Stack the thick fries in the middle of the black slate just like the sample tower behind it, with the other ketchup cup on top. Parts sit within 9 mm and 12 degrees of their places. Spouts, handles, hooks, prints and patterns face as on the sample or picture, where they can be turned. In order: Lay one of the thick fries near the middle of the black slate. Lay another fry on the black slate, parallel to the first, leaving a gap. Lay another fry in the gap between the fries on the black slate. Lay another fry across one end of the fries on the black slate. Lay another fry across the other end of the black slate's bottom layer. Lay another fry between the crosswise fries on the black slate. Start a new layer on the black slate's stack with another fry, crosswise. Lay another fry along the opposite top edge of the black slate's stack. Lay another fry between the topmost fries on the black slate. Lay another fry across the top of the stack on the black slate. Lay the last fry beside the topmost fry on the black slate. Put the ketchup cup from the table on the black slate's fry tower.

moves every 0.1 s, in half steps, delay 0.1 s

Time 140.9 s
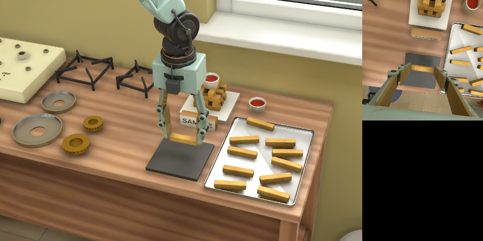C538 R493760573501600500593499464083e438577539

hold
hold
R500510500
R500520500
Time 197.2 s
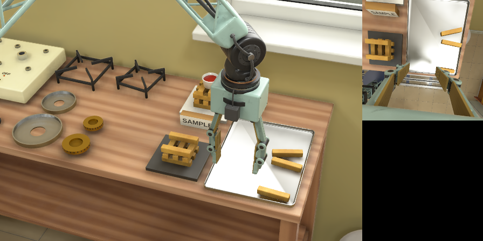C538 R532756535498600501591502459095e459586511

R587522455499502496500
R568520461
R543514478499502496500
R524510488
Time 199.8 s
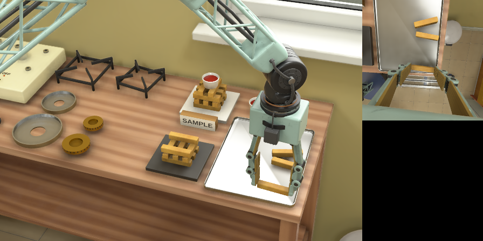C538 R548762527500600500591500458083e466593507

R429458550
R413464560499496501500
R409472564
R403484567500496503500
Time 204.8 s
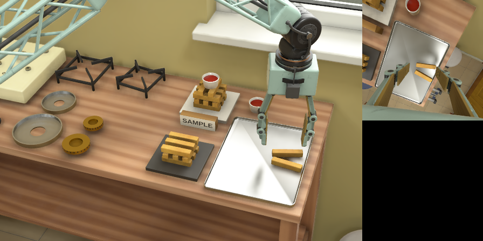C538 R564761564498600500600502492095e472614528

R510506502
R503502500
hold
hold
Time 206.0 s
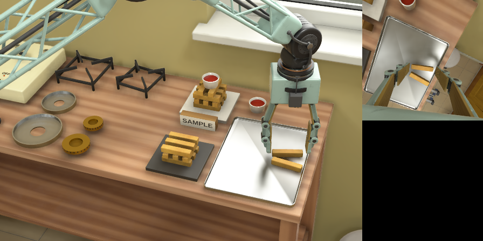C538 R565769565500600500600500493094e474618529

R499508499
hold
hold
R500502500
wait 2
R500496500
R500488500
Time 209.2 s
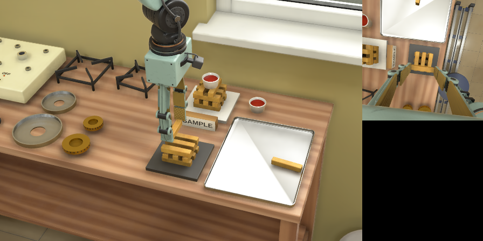C538 R487748567500600500464500407083e430567532

hold
hold
R500510500
R500520500
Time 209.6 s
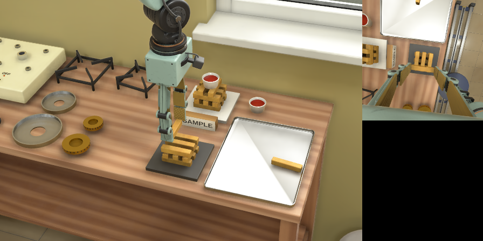C538 R487748568500600500464500407083e430567532

R501530501
R500530500
R500524500
R500514500499500499511
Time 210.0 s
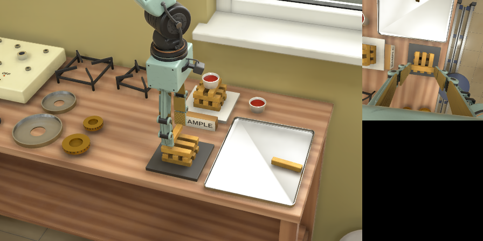C538 R487754568499600500464500407083e433570534

hold
R499502501500500500500
hold
hold
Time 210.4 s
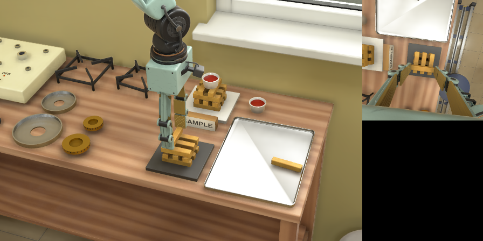C538 R487755568500600500464500407083e433571535

hold
hold
hold
R500494500
R501488499
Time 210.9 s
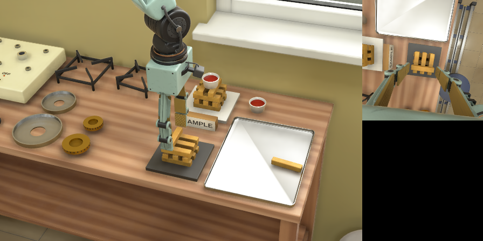C538 R487755568500600500464500407094e433571535

R507478499500496500500
R517474497500492500500
R538474493500480500500
R561480488500466500500
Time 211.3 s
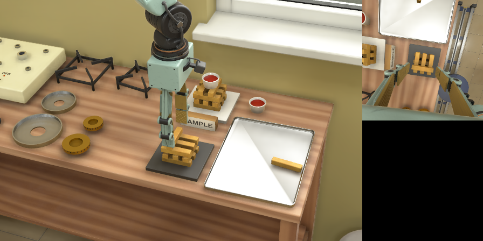C538 R489750567500600500468500405095e432569532

R587490483500452500500
R602500479500444500500
R612512478500440500500
R615520478500438497500
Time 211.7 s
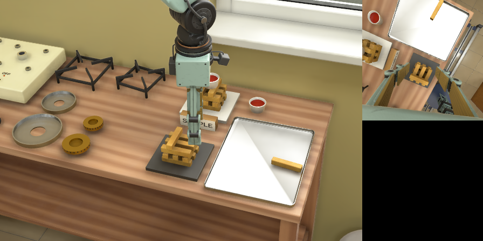C538 R508748564499600500503500400094e442576528

R615524478500438497500
R612524478501438496500
R612528478501438496500
R612530478501438496500
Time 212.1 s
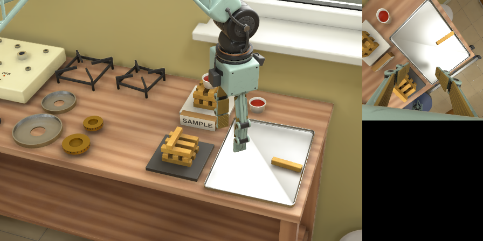C538 R531753559498600500546501411095e456589525

R615530478500438494500
R611530479500440494500
R596524482500448494500
R578522486500460494500
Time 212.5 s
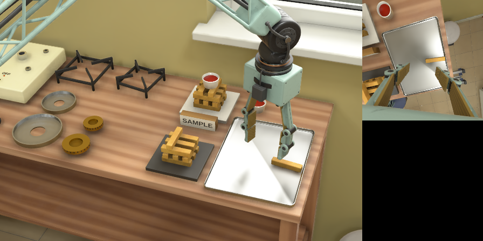C538 R553758555497600500579502439094e469604523

R550516491502474493500
R527512496502486493500
R510506499
hold
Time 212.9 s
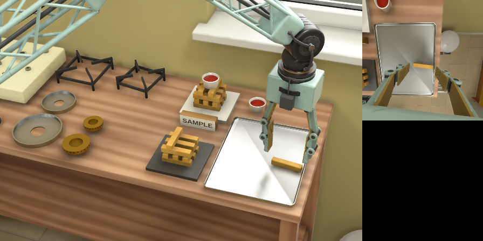C538 R563761553499600500589501454094e472609522

hold
hold
R500514500500500500500
R500526500
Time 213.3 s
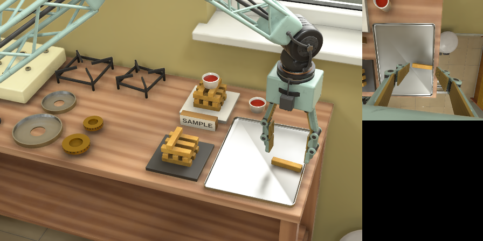C538 R563761553500600500589500454095e472609522

R500536500
R500532500
R500524500
R500516500500500500488
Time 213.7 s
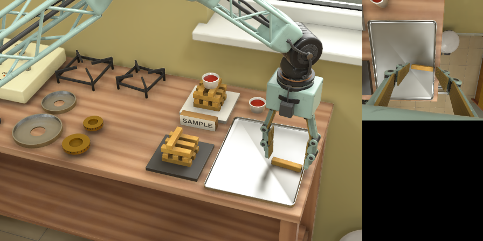C538 R563768553500600500589500454094e474613522

R500508500
R500504500
hold
hold
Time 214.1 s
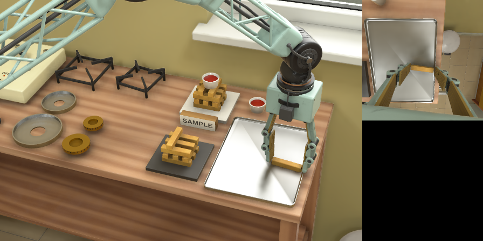C538 R563770553500600500589500454083e474614522

hold
R500494500
R500486500
R499474501
R496464501500502500500
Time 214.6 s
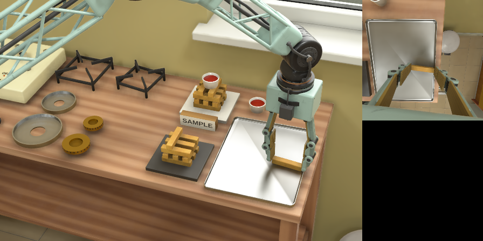C538 R563767553500600500589500454083e473612522

R483454503500512500500
R466448505500522500500
R438446510500538500500
R415450516499550501500
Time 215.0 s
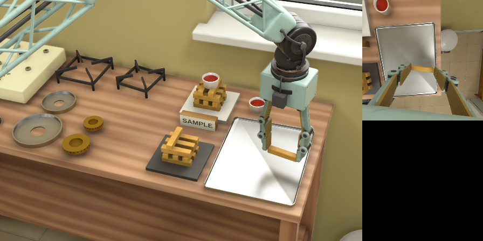C538 R556757554501600501580500441083e467601522

R398452518499560501500
R392460521500566503500
R389470518499568504500
R389480518500566506500
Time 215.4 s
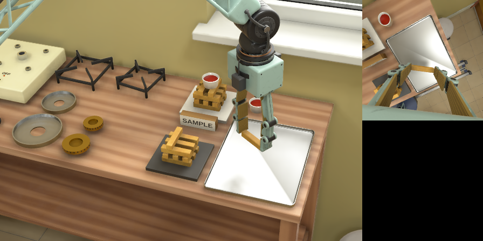C538 R534749558502600500546499411083e453584524

R389492521500566506500
R389498518500568506500
R391500520500568506500
R392500518500564506500
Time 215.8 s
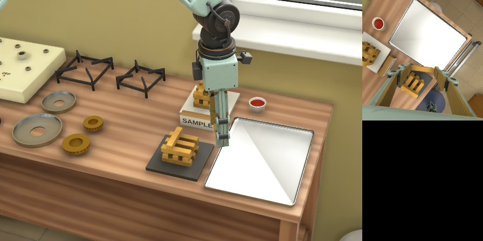C538 R512748562502600500499500400083e441574527

R406500516499556504500
R425502515499546504500
R453500509501530504500
R474500505501514504500
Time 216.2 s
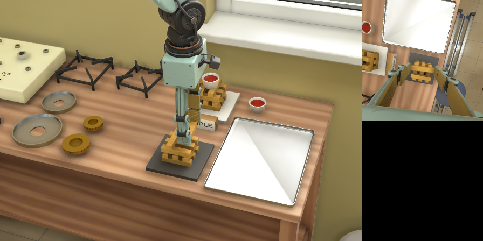C538 R496748565502600500466501406083e433568530

hold
hold
R501500499500500503500
R500500500
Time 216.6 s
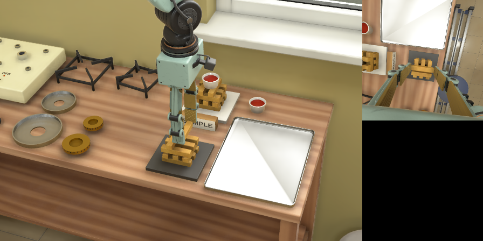C538 R495748565500600500464500407083e433568530

hold
R500508500
R500518500
R500528500
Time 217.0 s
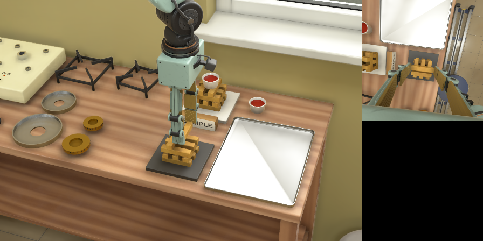C538 R495749565500600500464500407083e434570531

R500530500
R500524500
R500516500500500500511
R500508500
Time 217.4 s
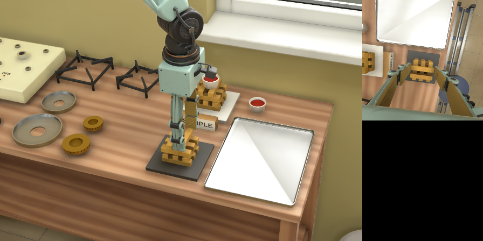C538 R495755565500600500464500407083e437573532

hold
hold
hold
hold
R500494500
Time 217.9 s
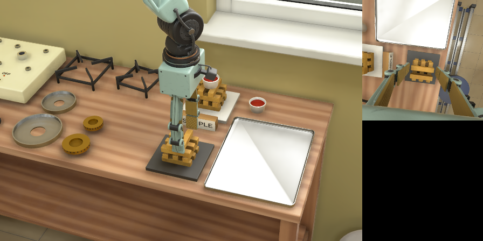C538 R495755565500600500464500407094e437573532

R501486501
R506478503500496500500
R517476506500490500473
R539476515499478499500
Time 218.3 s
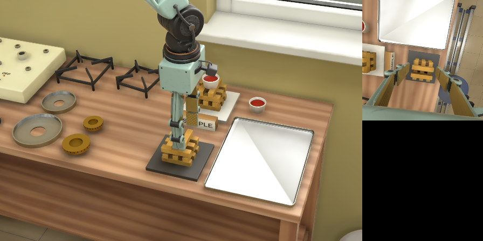C538 R496751565500600500467500406095e436571531

R563478525500464497500
R584486541500450494500
R598496549500440492500
R601506561500434489500
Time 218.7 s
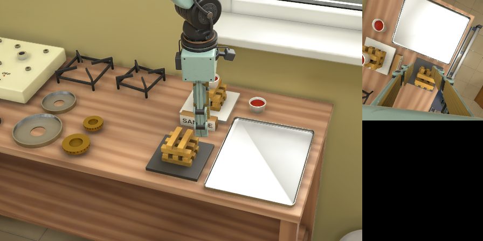C538 R512748573502600500499500400067e440576533

R598512566502432487500
R591516573504432485500
R585520579509432483500
R578524586512432483500
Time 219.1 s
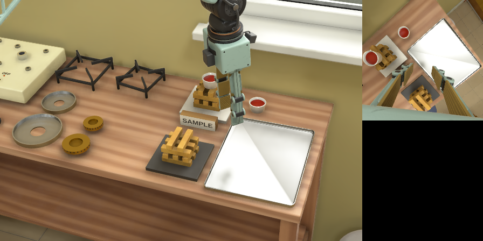C538 R531751587508600504546500411068e448587540

R574526593513434485500
R567526597513434485500
R561524600513436487500
R548522593513442490500
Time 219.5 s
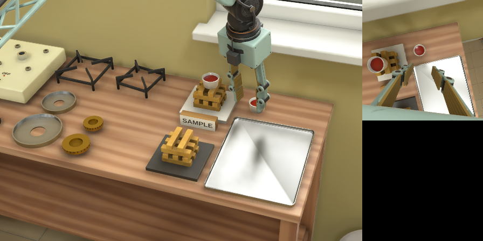C538 R544755606510598515582500442067e455601546

R536520580514454492500
R520516553513470493500
R512510530509486494500
R504504513507494496500
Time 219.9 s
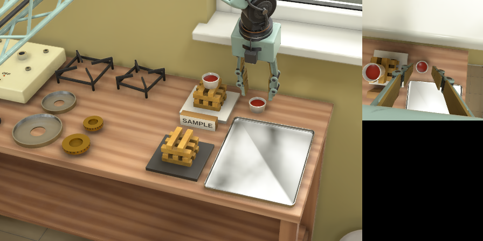C538 R550759618508597522593500464068e459610549

hold
hold
R500500500
R500504500
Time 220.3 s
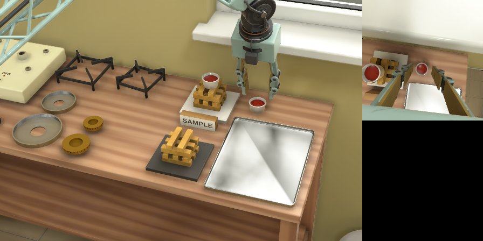C538 R550759619509597524594500465067e459609549

R500516500
R500532500
R500542500
R499542499
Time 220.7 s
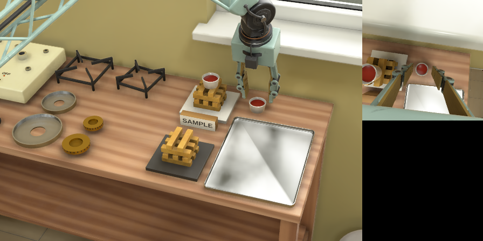C538 R550764619509597524594500465068e461612550

R499532499
R500522500
R500510500
hold
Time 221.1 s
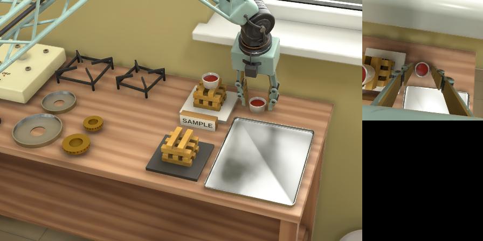C538 R550769619509597524594500465067e462615550

R500500500
R500498500500500500482
hold
hold
hold
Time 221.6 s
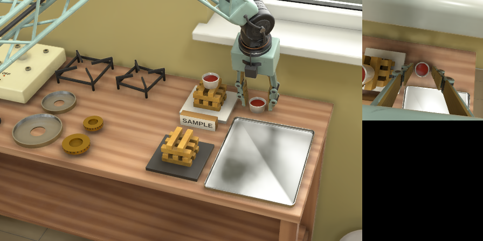C538 R550769618509597524594500465068e462615550

hold
hold
hold
hold
hold
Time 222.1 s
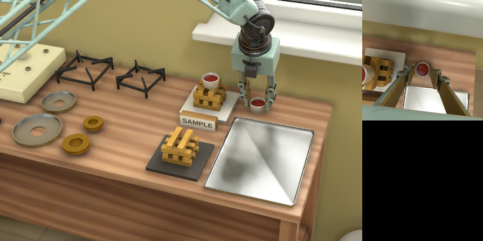C538 R550769618509597524594500465050e462615550

hold
R500494500
R500486500
R500472500
R499462499
R496454493
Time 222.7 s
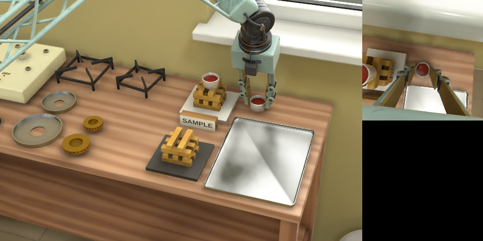C538 R550765619509596525593500465050e461612549

R490448484
R479444470
R467442457
R456446443
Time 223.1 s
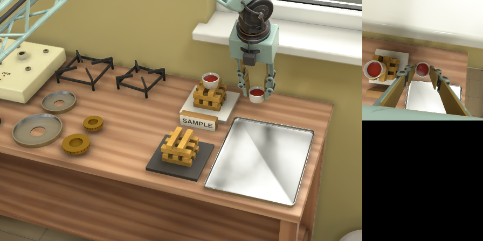C538 R547755614510596525594500465050e456601545

R449450433
R440460427
R436470428
R432484430
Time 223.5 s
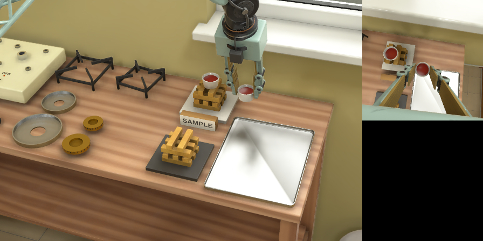C538 R536745601511596526593499464050e448585536

R432494430
R429500433
R426500435
R424500440
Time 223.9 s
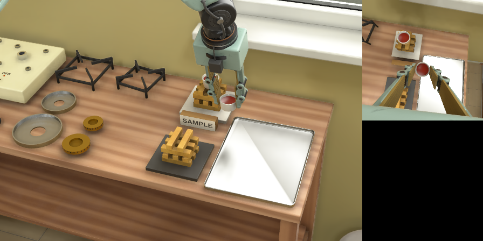C538 R521744587511596526593499464050e441574528

R423502441
R422502442
R420500444
R424500451
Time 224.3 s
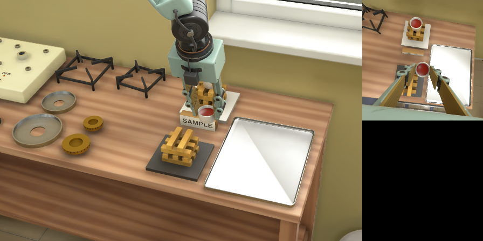C538 R506744574511596525593499464050e434566522

R433500459
R445502470
R459502478
R476504487
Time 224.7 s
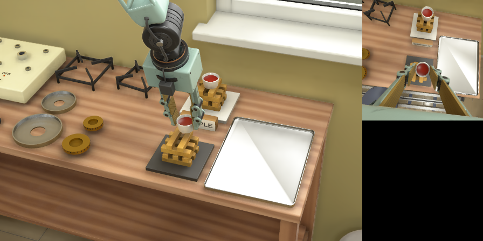C538 R493744566511596525593499464050e429561519

R489502494
hold
hold
hold
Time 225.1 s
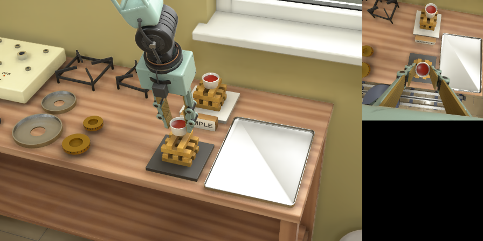C538 R491744565510596525593500465050e429561519

R499508499
R499514499
R500520500
R500520500
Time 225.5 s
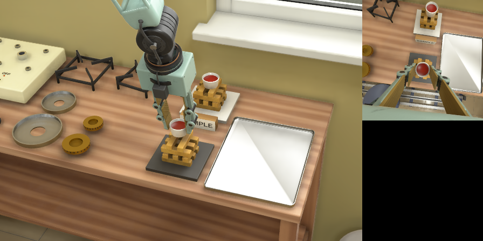C538 R490746565509597524593500465050e430562520

R500518500
R500510500500500500516
hold
R500500500
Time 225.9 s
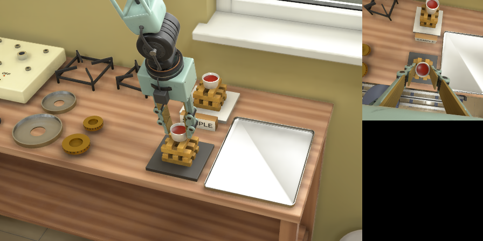C538 R491749565509597524594500465050e432564520

hold
hold
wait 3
R500494500
R500486500
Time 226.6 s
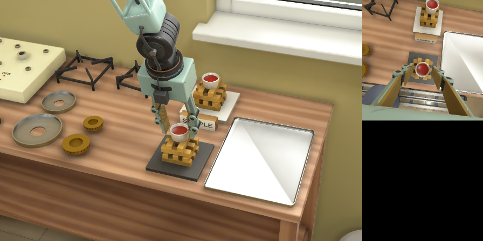C538 R491749565509597524594500465066e432563520

R499472499
R496464499
R487454493
R475450486
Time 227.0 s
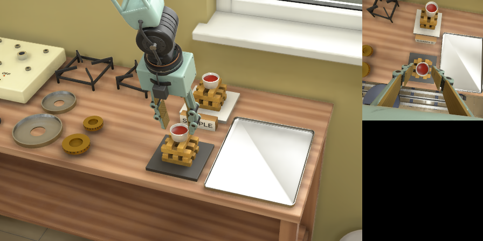C538 R490743565509596525593500464066e427559518

R452444471
R435444462
R437456464
R462476478
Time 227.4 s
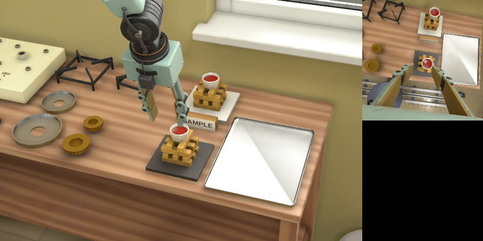C538 R480732559510596525593499464066e414549511

hold
hold
R500502500
hold
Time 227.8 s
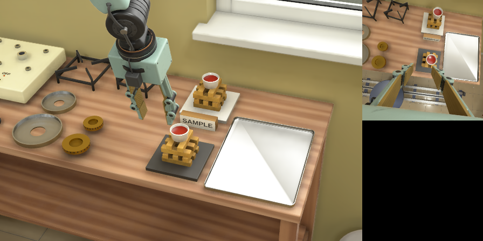C538 R477730557510596525593500465066e413548510

hold
hold
hold
hold
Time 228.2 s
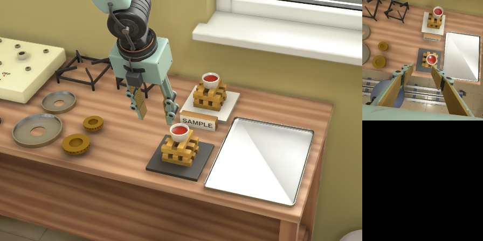C538 R477730557509597524594500465066e413548510

hold
hold
hold
hold
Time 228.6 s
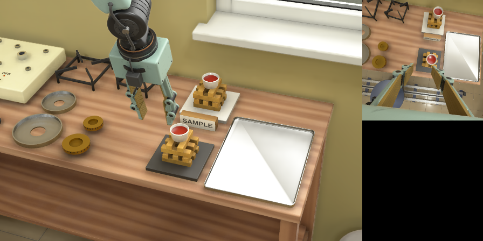C538 R477730557509597524594500465066e413548510

done
